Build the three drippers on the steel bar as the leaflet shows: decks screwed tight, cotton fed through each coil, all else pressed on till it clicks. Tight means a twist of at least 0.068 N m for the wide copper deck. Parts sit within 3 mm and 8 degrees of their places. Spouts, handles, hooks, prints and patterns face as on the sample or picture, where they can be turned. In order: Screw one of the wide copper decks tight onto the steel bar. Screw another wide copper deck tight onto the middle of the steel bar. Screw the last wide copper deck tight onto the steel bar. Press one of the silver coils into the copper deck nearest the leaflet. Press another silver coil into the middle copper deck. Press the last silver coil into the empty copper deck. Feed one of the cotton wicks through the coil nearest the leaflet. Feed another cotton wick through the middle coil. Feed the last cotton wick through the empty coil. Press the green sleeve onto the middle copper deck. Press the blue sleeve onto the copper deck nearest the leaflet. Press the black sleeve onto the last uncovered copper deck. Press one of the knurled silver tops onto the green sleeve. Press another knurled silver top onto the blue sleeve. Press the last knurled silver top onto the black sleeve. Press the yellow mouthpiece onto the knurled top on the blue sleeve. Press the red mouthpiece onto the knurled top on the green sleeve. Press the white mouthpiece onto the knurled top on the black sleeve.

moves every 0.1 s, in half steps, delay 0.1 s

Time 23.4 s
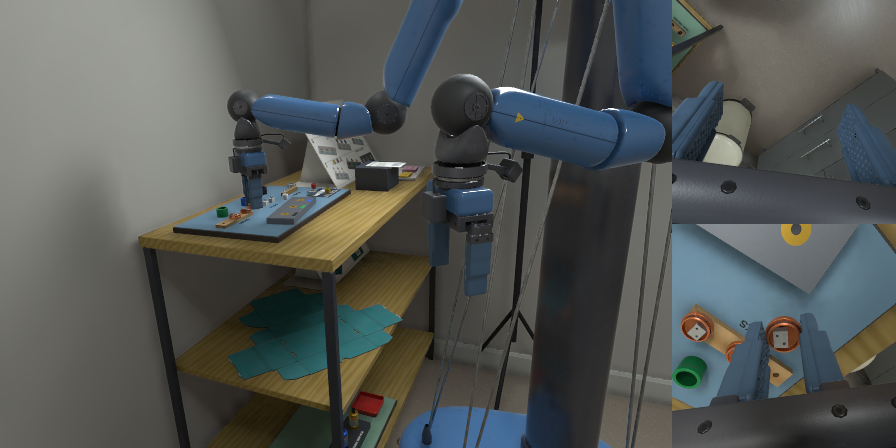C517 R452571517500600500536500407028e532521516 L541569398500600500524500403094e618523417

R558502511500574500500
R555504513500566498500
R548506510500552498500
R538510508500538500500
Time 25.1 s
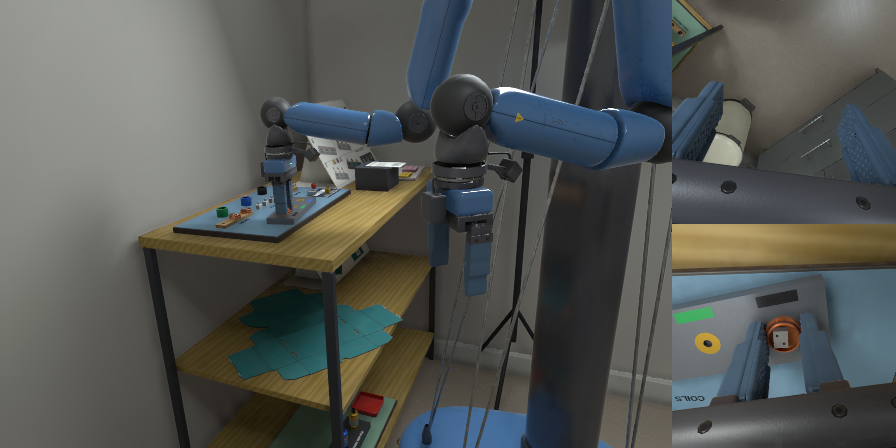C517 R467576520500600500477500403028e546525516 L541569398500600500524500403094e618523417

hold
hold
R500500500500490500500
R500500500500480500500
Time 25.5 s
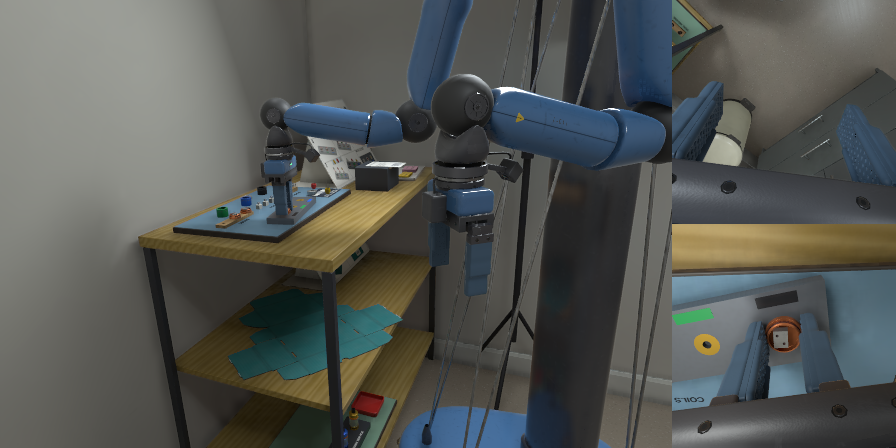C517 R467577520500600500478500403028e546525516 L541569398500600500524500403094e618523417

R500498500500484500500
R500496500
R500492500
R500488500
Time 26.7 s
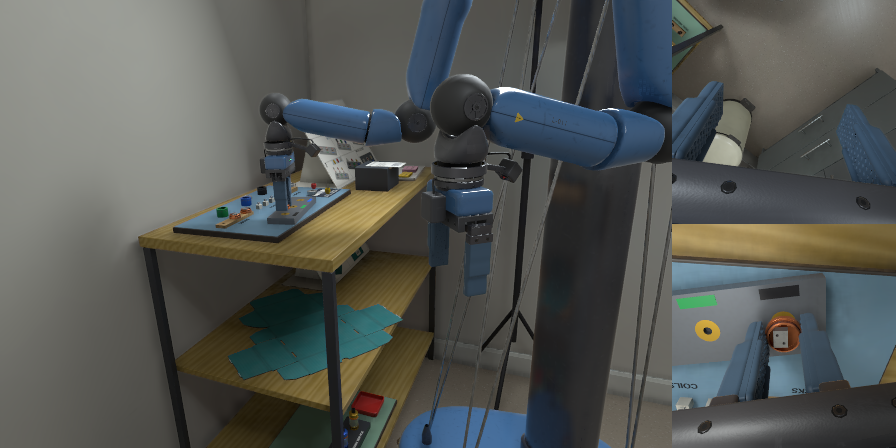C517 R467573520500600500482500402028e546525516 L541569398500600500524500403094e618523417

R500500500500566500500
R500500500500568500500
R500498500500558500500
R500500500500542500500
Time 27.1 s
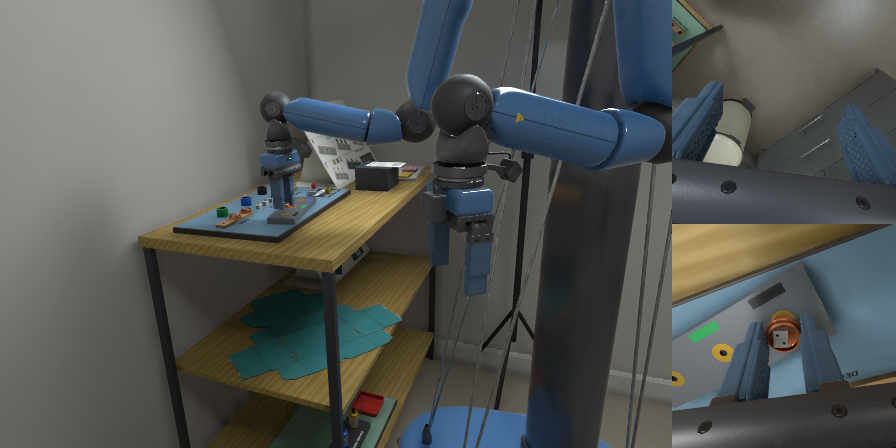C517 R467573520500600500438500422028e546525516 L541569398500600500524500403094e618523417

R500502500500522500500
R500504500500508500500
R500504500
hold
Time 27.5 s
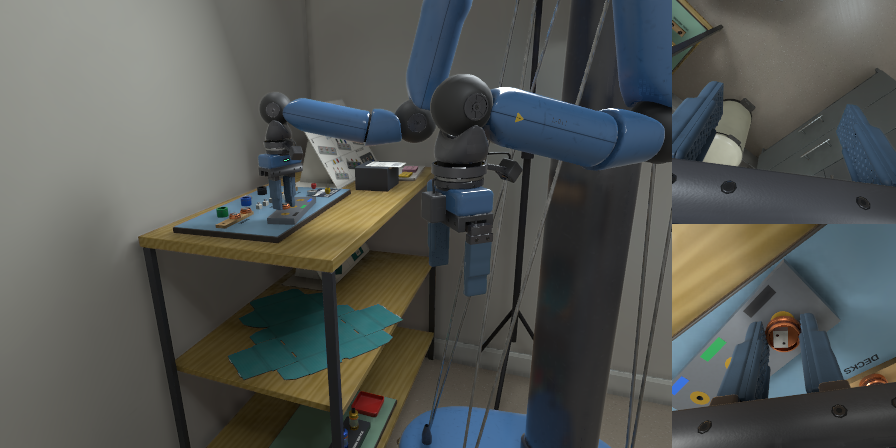C517 R467574520500600500427500432028e546525516 L541569398500600500524500403094e618523417

hold
hold
R502506500500496500500
R504510500500494500500
R502510500
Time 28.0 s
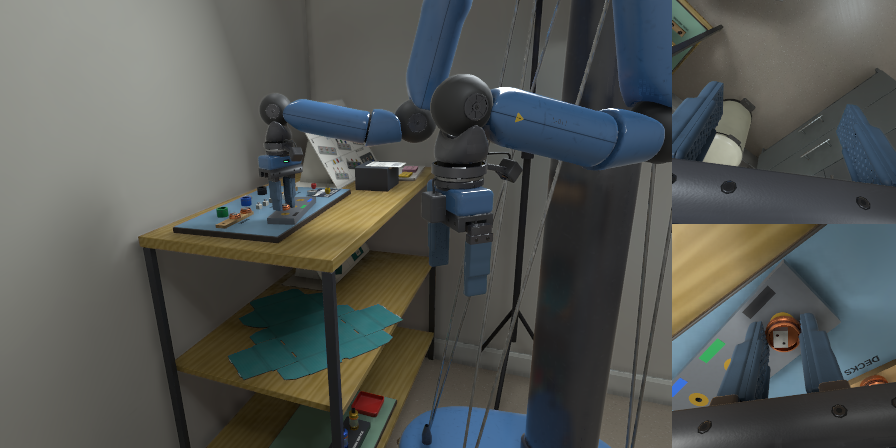C517 R467575520500600500428500430028e547525516 L541569398500600500524500403094e618523417

R500506500
R500506500
R500506500
hold
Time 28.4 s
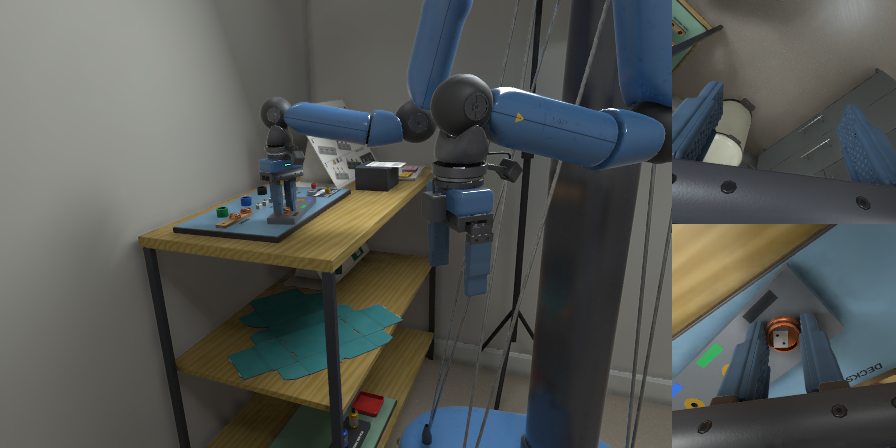C517 R467577520500600500429500430028e547525516 L541569398500600500524500403094e618523417

hold
R500502500500528500500
R500502500500562500500
R500502500500586500500
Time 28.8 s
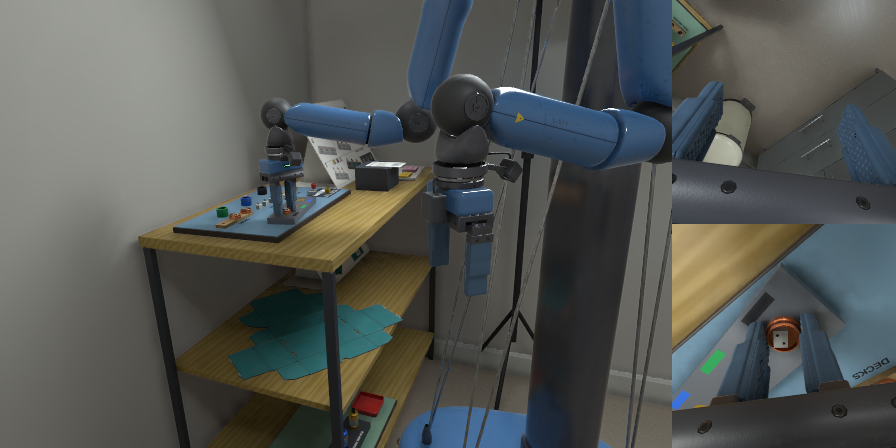C517 R467577520500600500415500447028e547525516 L541569398500600500524500403094e618523417

R500502500500600500500
R500502500500606500500
R500502500500610500500
R500502500500610500500
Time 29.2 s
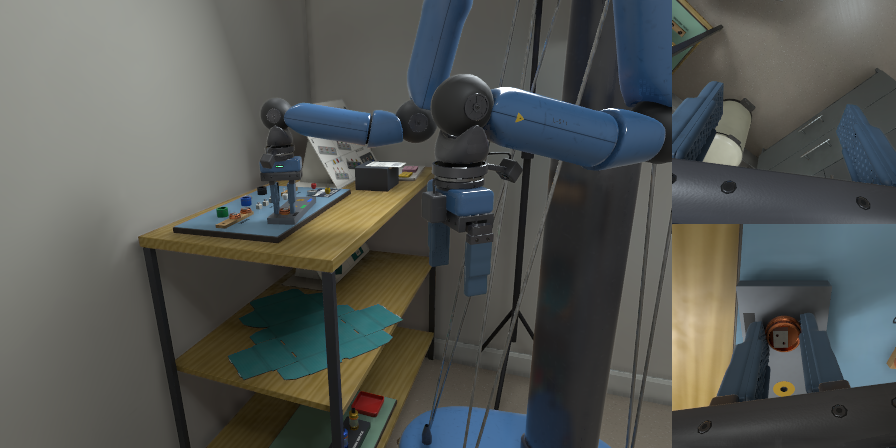C517 R467577520500600500401500513028e547525516 L541569398500600500524500403094e618523417

R500502500500608500500
R500502500500608500500
R500502500500606500500
R500502500500592500500
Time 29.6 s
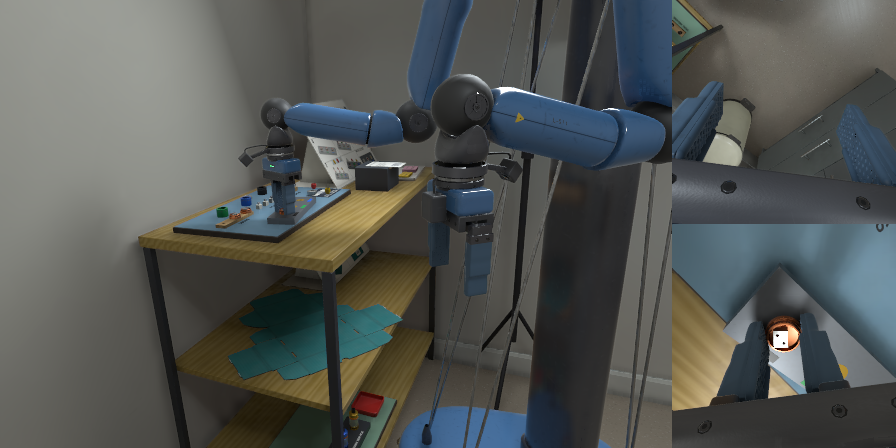C517 R467577520500600500441500581028e547525516 L541569398500600500524500403094e618523417

R500502500500570500510
R500502500500542500508
R500502500500514500500
R500502500500476500500
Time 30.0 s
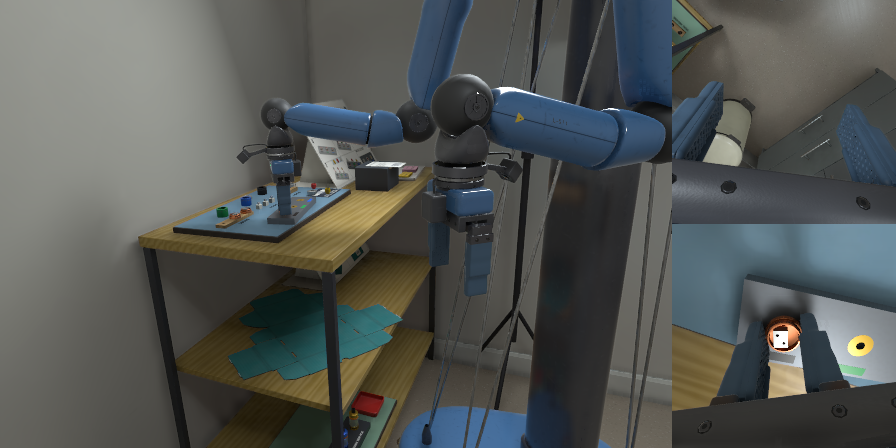C517 R467577520500600500481500598038e547525516 L541569398500600500524500403094e618523417

R500500500500444500500
R500500500500418500500
R500498500500402500500
R500498500500394500500
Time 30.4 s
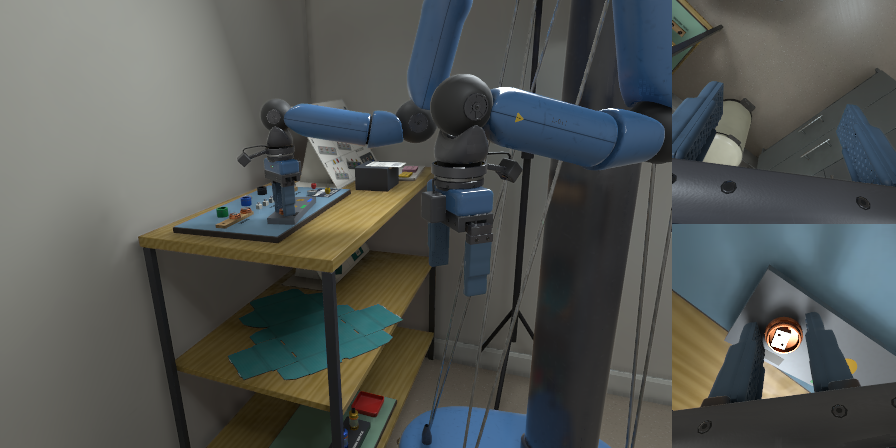C517 R467577520500600500430500572036e547525516 L541569398500600500524500403094e618523417

R500500500500392500500
R500500500500394500500
R500500500500394500500
R500500500500392500500
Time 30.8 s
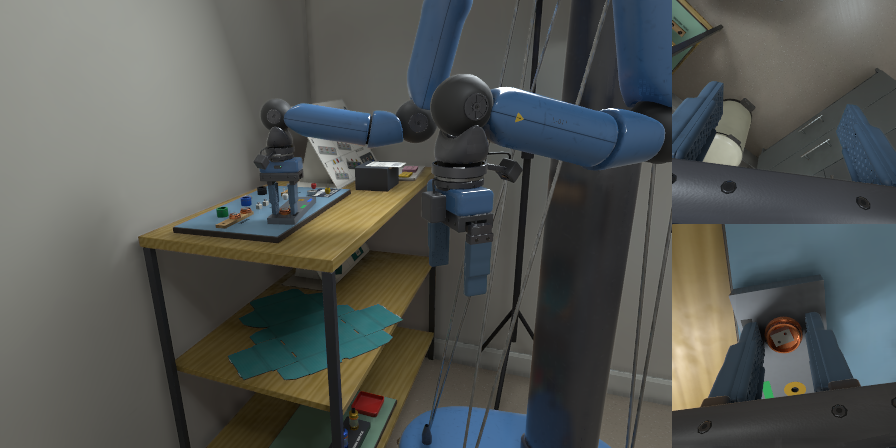C517 R467577520500600500400500509036e547525516 L541569398500600500524500403094e618523417

R500500500500392500500
R502500500500394500500
R502500500500394500500
R500500500500392500500
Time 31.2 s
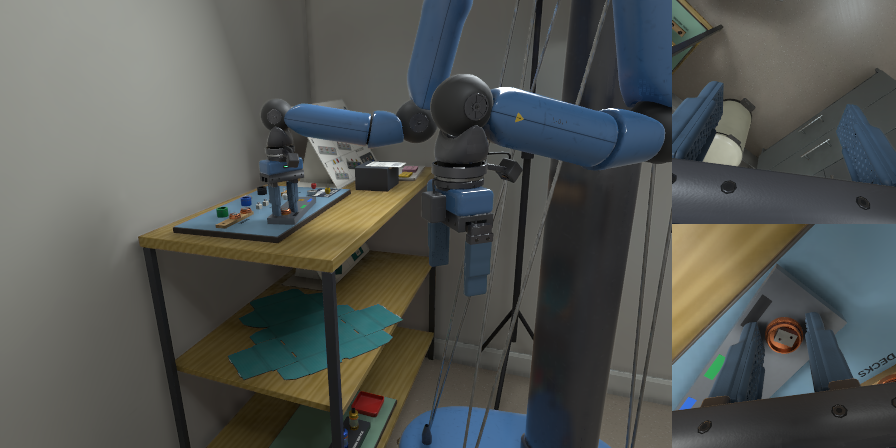C517 R467577520500600500433500426036e547525516 L541569398500600500524500403094e618523417

R500498500500394500500
R500498500500394500500
R500500500500392500500
R500500500500394500500
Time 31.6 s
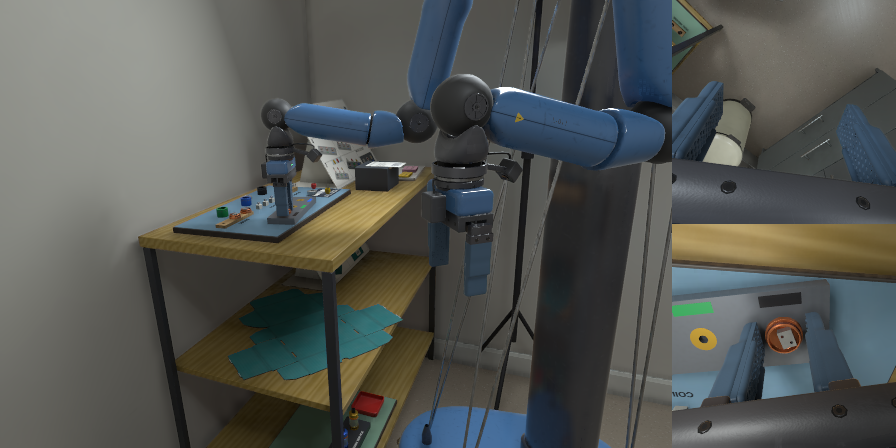C517 R467577520500600500508500400036e547525516 L541569398500600500524500403094e618523417

R500500502500394500500
R500500502500394500500
R500500500500394500500
R500500500500392500500
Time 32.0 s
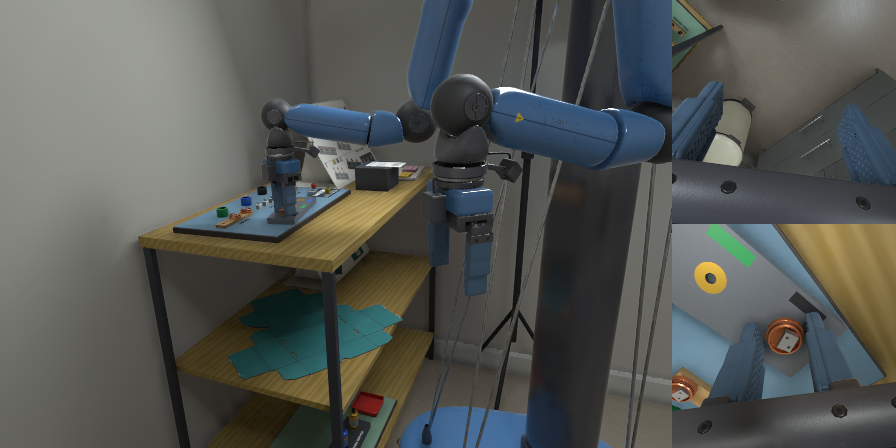C517 R467577521500600500577500437036e547525516 L541569398500600500524500403094e618523417

R500500500500392500500
R500498500500394500500
R500498500500394502500
R500500500500394502500
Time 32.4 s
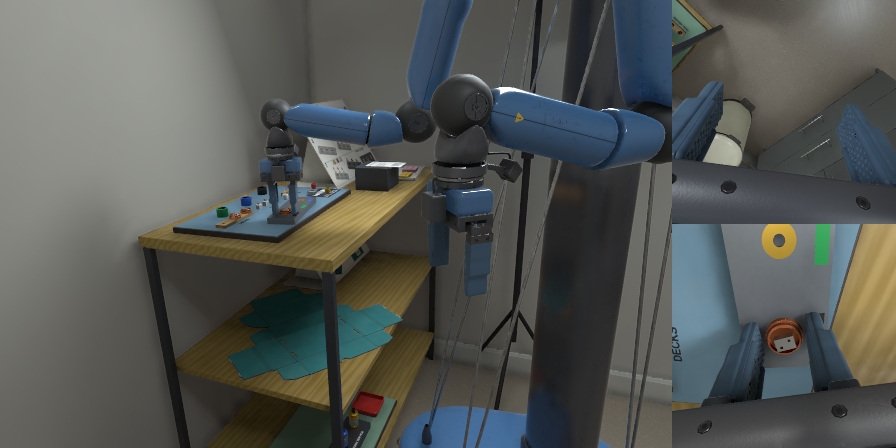C517 R467577521500600500600500503036e547525516 L541569398500600500524500403094e618523417

R500500500502394500500
R500500500502392500500
R500500500500396500489
R502500500500410500500
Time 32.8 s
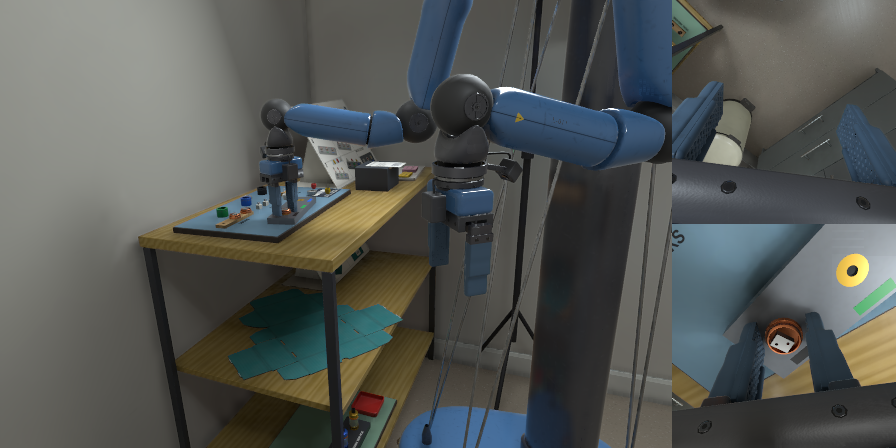C517 R467577521500600500559500581036e547525516 L541569398500600500524500403094e618523417

R500500500500428500500
R500500500500458500500
hold
hold
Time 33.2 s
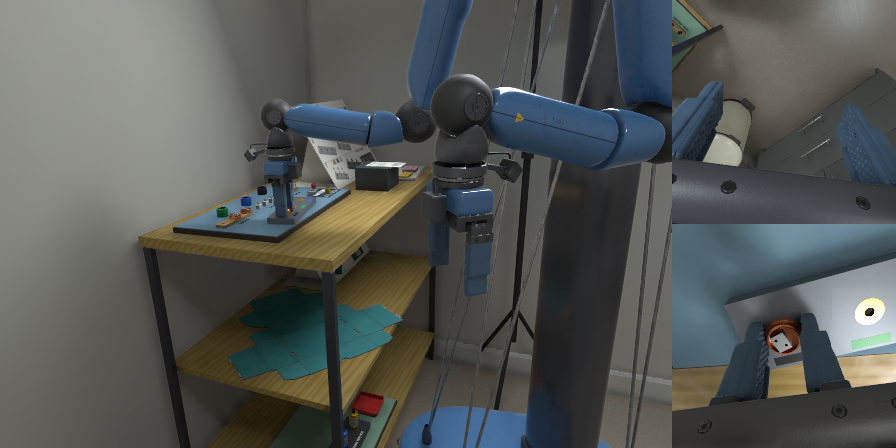C517 R467577520500600500528500596028e547525516 L541569398500600500524500403094e618523417

hold
R500498500500500500495
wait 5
R502496500
hold
hold
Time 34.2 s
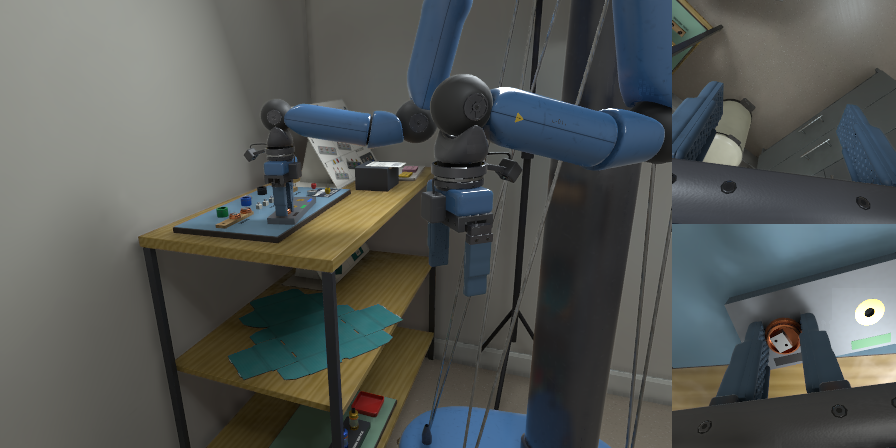C517 R467577520500600500528500596028e547525516 L541569398500600500524500403094e618523417

hold
R502496500500530500500
R500496500500562500500
R500496500500584500500
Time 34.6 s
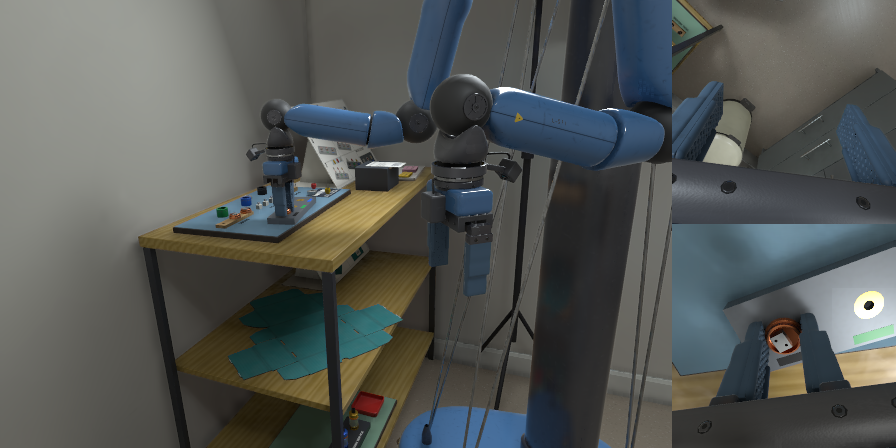C517 R467577520500600500549500587028e547525516 L541569398500600500524500403094e618523417

R500496500500598500500
R500496500500606500500
R500496500500606500500
R500496500500606500500
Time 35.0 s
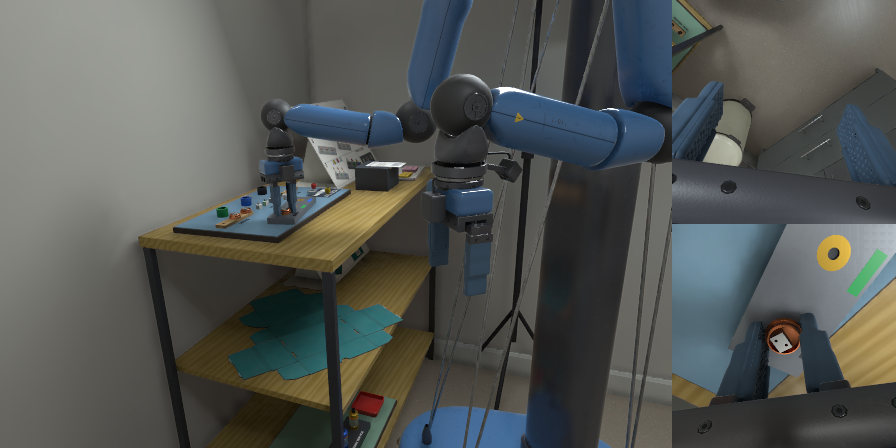C517 R467577521500600500596500527028e547525516 L541569398500600500524500403094e618523417

R500496500500608500500
R500496500500606500500
R500496500500606500500
R500496500500608500500
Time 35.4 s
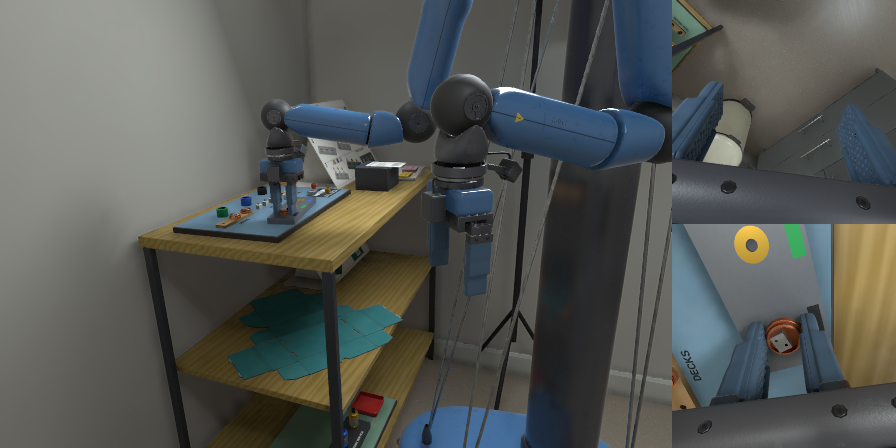C517 R467577521500600500586500449028e547525516 L541569398500600500524500403094e618523417

R500496500500608500500
R500496500500606500500
R500496500500606500500
R500496500500606500500
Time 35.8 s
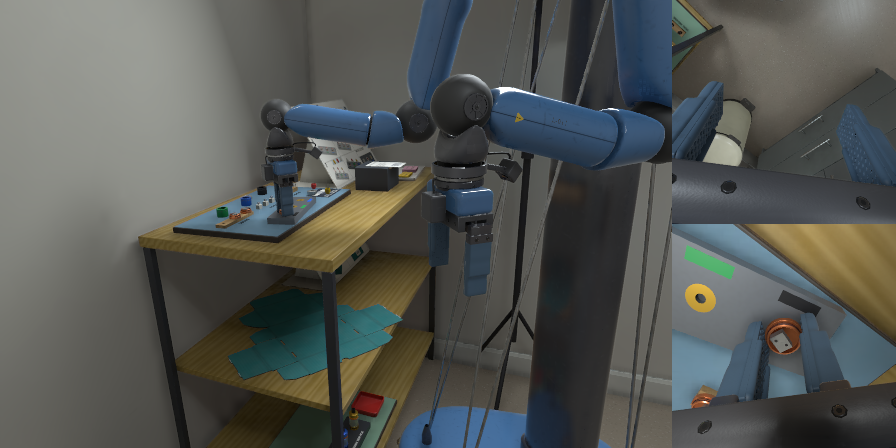C517 R467577520500600500532500405028e547525516 L541569398500600500524500403094e618523417

R500496500500606500500
R500496500500608500500
R500496502500608500500
R500496502500606500500
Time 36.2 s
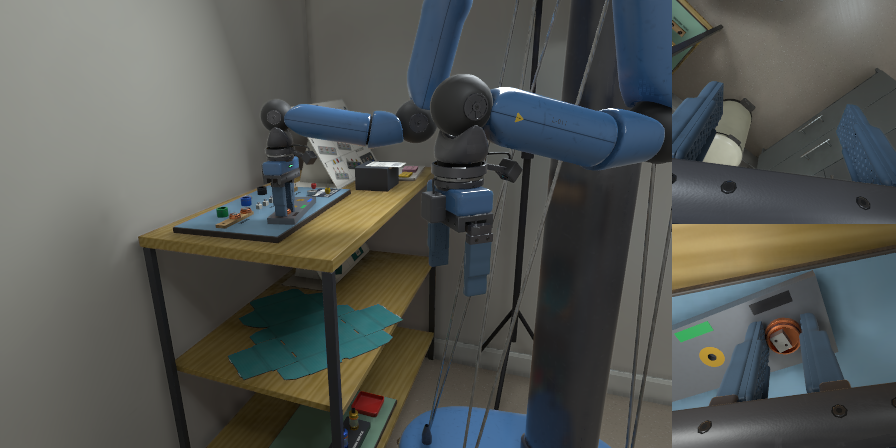C517 R467577520500600500444500417028e547525516 L541569398500600500524500403094e618523417

R500496502500606500500
R500496502500606500500
R500496502500606500500
R500496502500606500500
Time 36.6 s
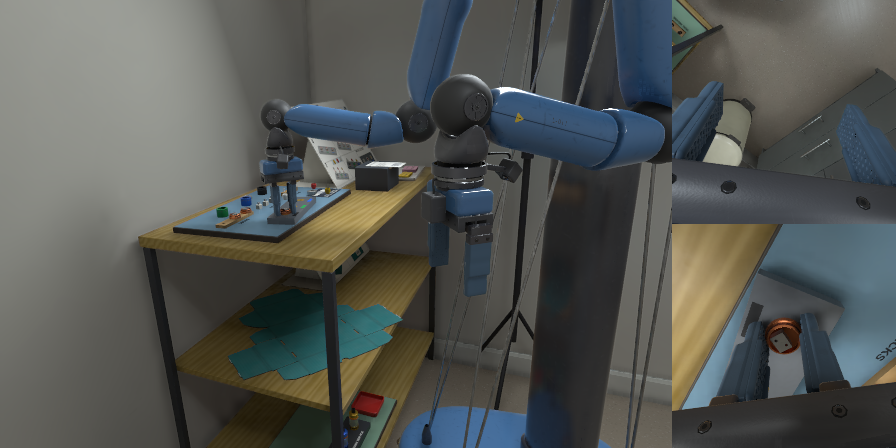C517 R467577520500600500401500483028e547525516 L541569398500600500524500403094e618523417

R500496502500608500500
R500496502500608500500
R500496502500606500500
R500496502500606500500
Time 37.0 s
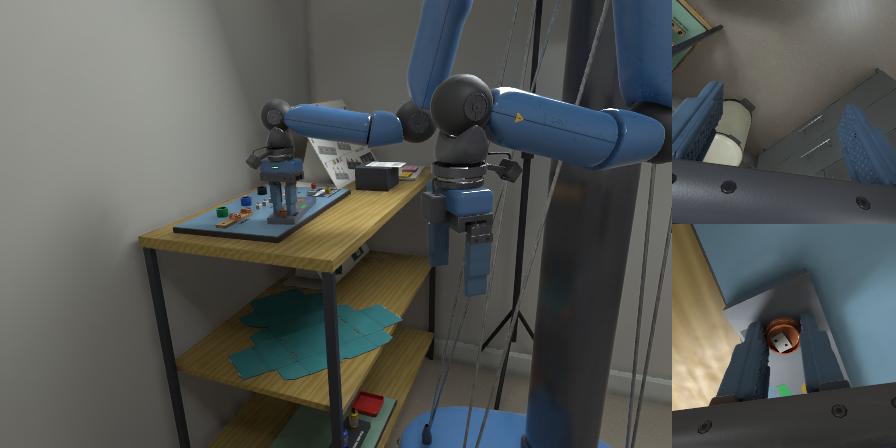C517 R467577520500600499421500561028e547525516 L541569398500600500524500403094e618523417

R500496502500604500500
R502496502500588500500
R502496502500568500510
R502496502500542500508
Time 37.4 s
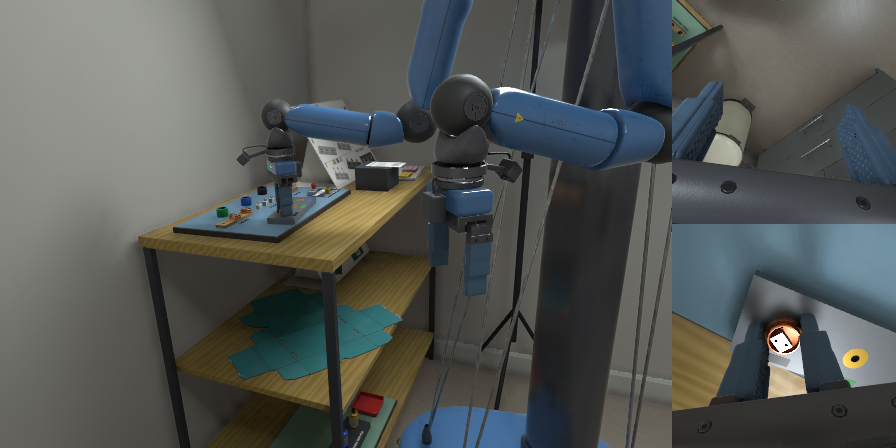C517 R467577520500600500475500597028e547525516 L541569398500600500524500403094e618523417

R502496500500512500500
R502496500500476500500
R502500500500442498500
R500502500500416498500
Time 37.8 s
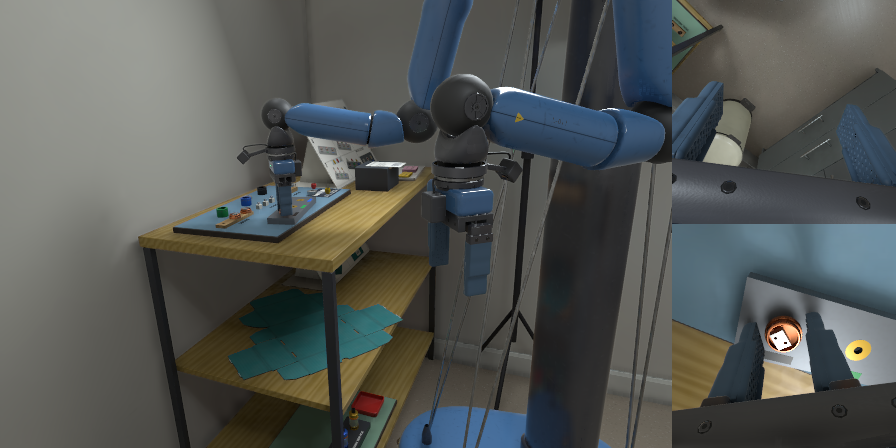C517 R467577521500600500461500592036e547525516 L541569398500600500524500403094e618523417

R500500500500400500500
R500500500500394500500
R502500500500394500500
R502498500500394500500
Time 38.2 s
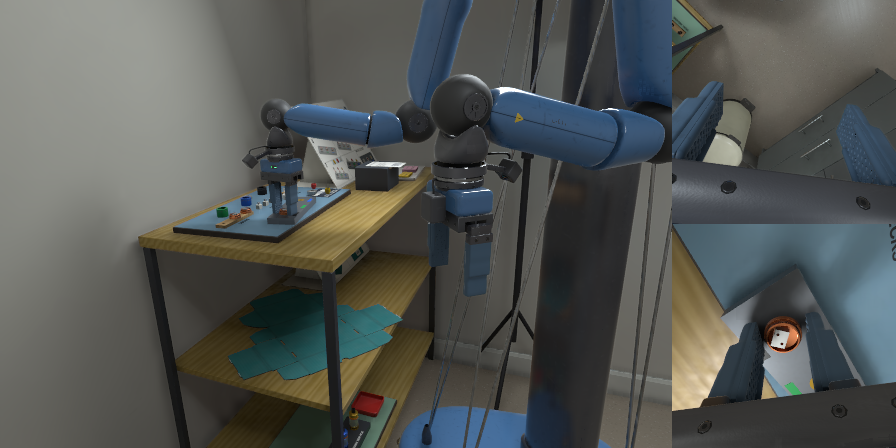C517 R467577521500600500407500538036e547525516 L541569398500600500524500403094e618523417

R500500500500394500500
R500500500500392500500
R500500500500392500500
R500498500500394500500
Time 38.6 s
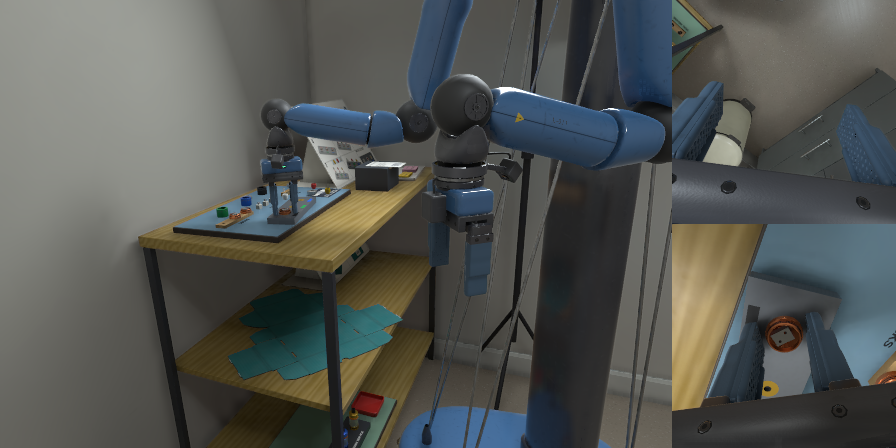C517 R467577521500600500409500459036e547525516 L541569398500600500524500403094e618523417

R500498500500394500500
R500500500500394500500
R500500500500392500500
R500498500500392500500
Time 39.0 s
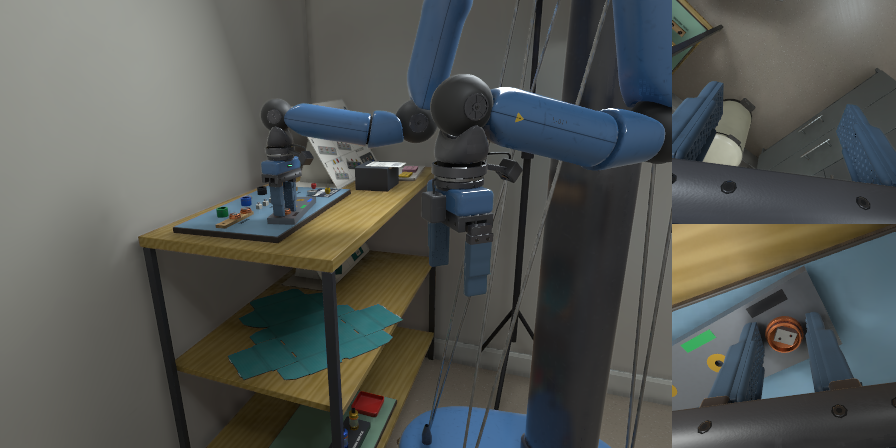C517 R467577521500600500468500405036e547525516 L541569398500600500524500403094e618523417

R500498500500394500500
R500500500500394500500
R500500500500394500500
R500500500500394500500
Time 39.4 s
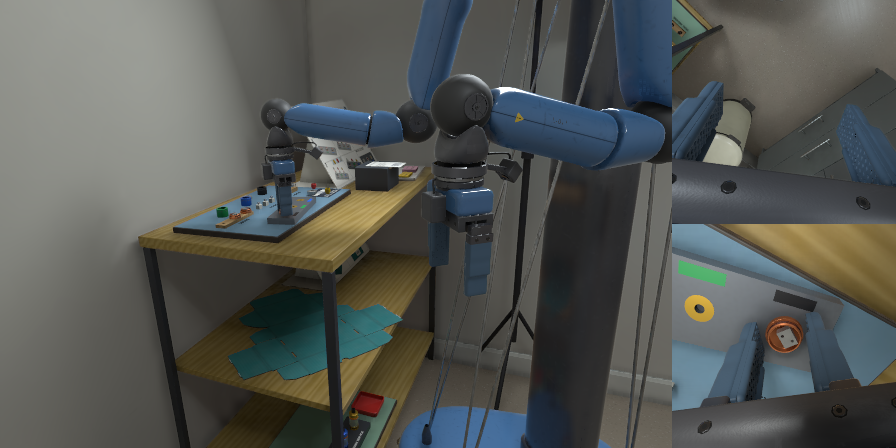C517 R467577521500600500546500411036e547525516 L541569398500600500524500403094e618523417

R500500500500394500500
R500498500500394500500
R500498500500392500500
R500500500500392500500
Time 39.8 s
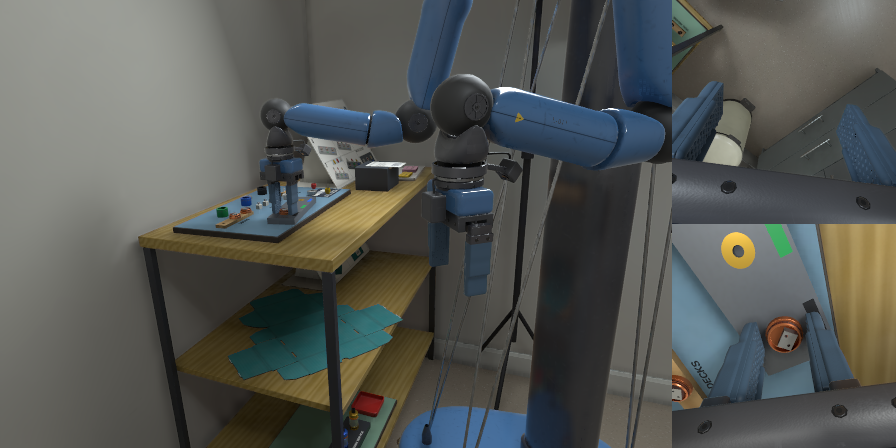C517 R467577521500600500596500473036e546525516 L541569398500600500524500403094e618523417

R502500500500394500500
R500500500500394502500
R500500500500394502500
R500498500500394500500
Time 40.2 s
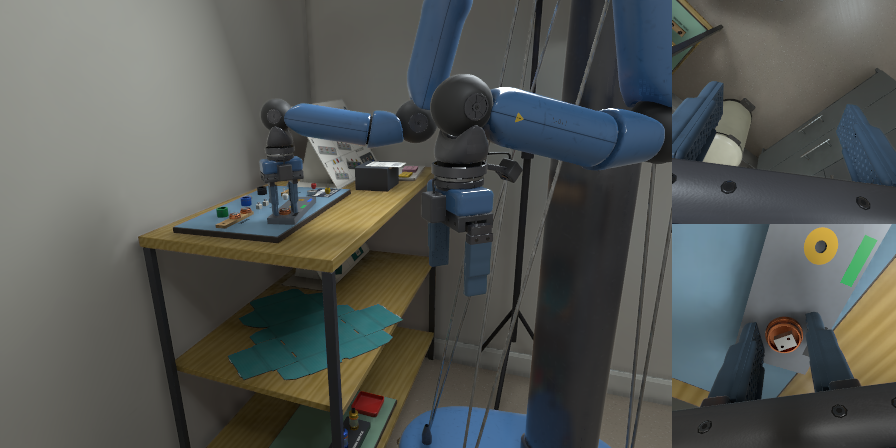C517 R467577521500600500591500542036e547525516 L541569398500600500524500403094e618523417

R500498500500396500488
R500500500500408500500
R500500500500428500500
R500500500500458500500
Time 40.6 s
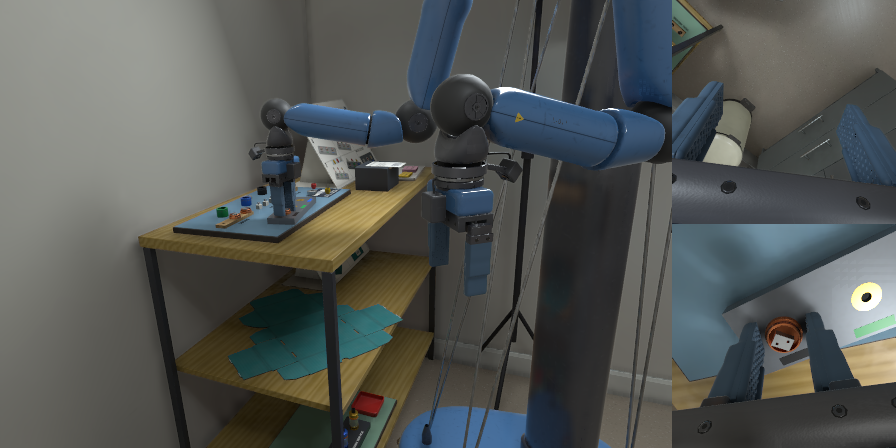C517 R467577520500600500534500594029e547525516 L541569398500600500524500403094e618523417

hold
hold
R500498500500500500495
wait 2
R500498500500530500500
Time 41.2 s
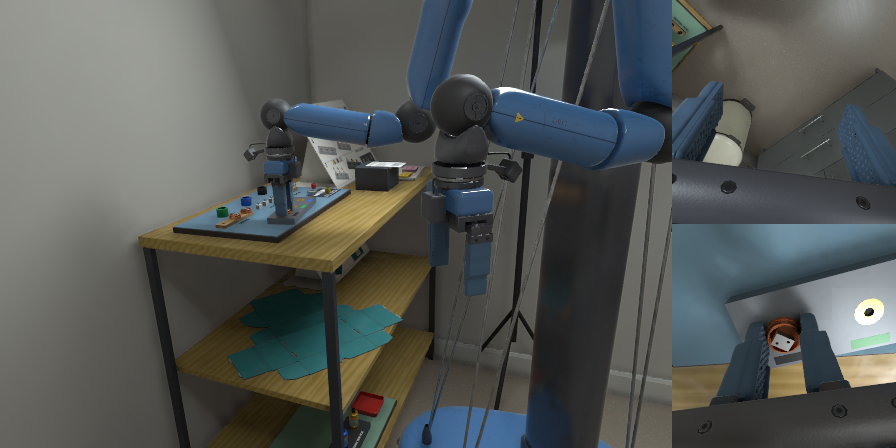C517 R467577520500600500528500596028e546525516 L541569398500600500524500403094e618523417

R500498500500562500500
R500500500500584500500
R500500500500600500500
R500500500500606500500
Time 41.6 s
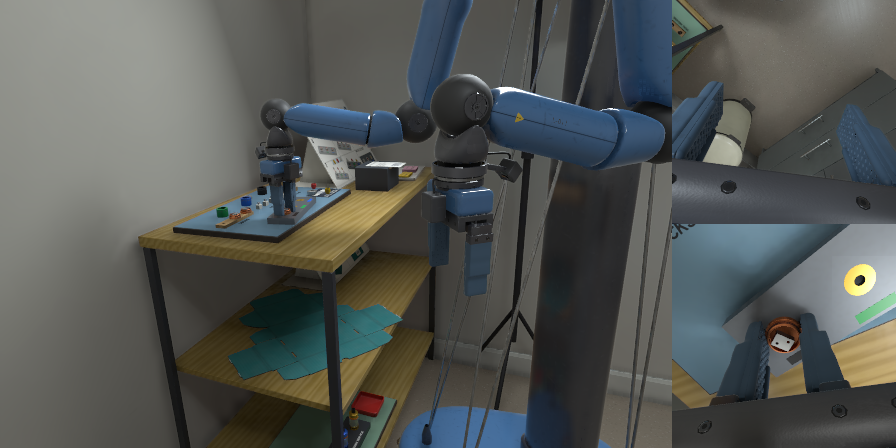C517 R467577521500600500578500563028e547525516 L541569398500600500524500403094e618523417

R500500500500606500500
R500500500500606500500
R500500500500606500500
R500500500500608500500
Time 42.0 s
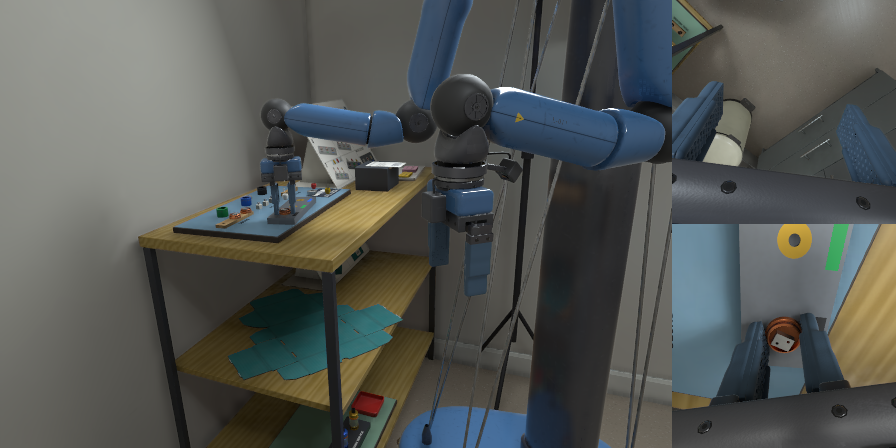C517 R467577521500600500599500487028e547525516 L541569398500600500524500403094e618523417

R500500500500606500500
R500500500500606500500
R500500500500608500500
R500500500500608500500
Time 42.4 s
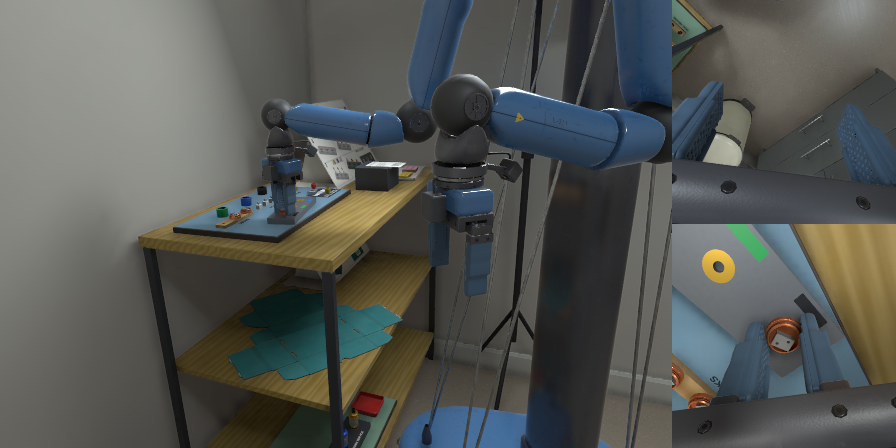C517 R467577521500600500567500426028e547525516 L541569398500600500524500403094e618523417

R500500500500606500500
R500500500500606500500
R500498500500606500500
R500500500500608500500
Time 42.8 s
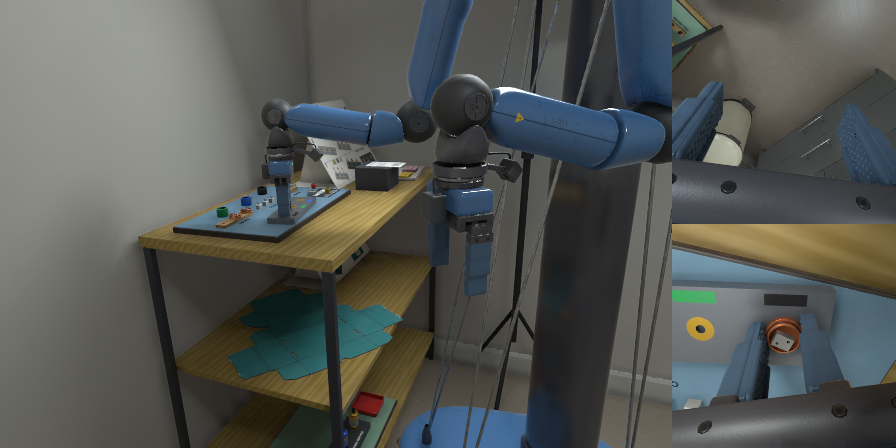C517 R467577520500600500482500402028e547525516 L541569398500600500524500403094e618523417

R500500500500608500500
R500500502500606500500
R500500502498606500500
R500500502500608500500
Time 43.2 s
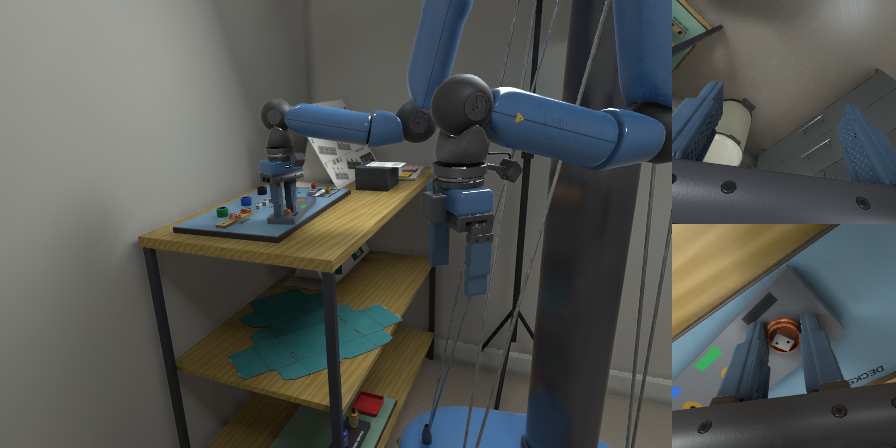C517 R467577520500600500416500446028e547525516 L541569398500600500524500403094e618523417

R500500502500608500500
R500500502500606500500
R500500502500606500500
R500500502500608500500
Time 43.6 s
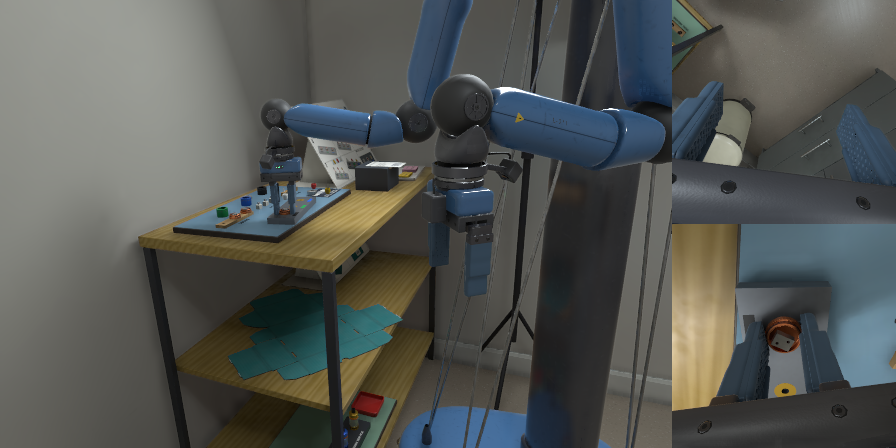C517 R467577520500600500403500524028e547525516 L541569398500600500524500403094e618523417

R500500502500608500500
R500500502500606500500
R500500502500604500500
R500498502500588500500
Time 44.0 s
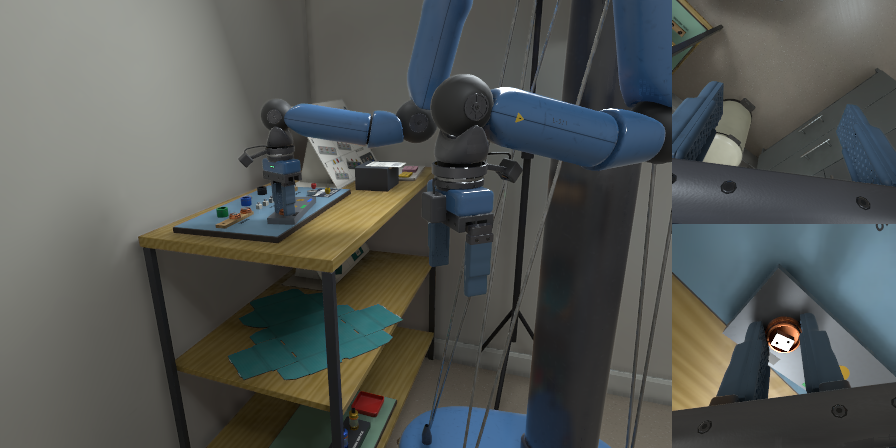C517 R467577520500600500450500587028e547525516 L541569398500600500524500403094e618523417

R500498502500568500510
R500498502500540500508
R500498502500512500500
R502500500500476500500
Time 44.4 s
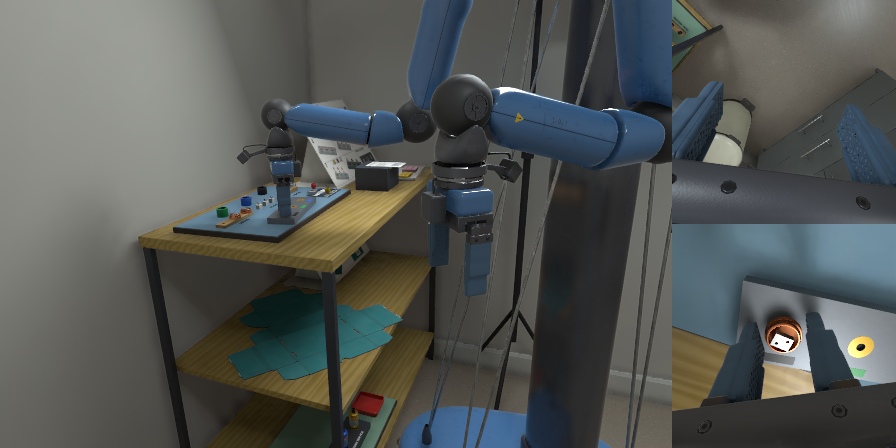C517 R467577521500600500481500598036e547525516 L541569398500600500524500403094e618523417

R502500500500442500500
R500500500500416500500
R500500498500402500500
R500500498500396500500
